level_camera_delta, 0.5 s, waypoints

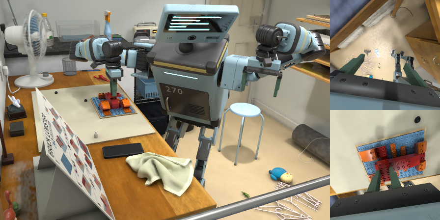R -216 552 1355, 0 100 0, -39 0 92, 25. L 379 418 1107, 0 100 0, -91 0 41, 110. Base. Camera 645, 2 42 91, 100 -5 0

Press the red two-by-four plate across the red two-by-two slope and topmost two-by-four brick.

R500510499500500500476 L500499500 B500500500
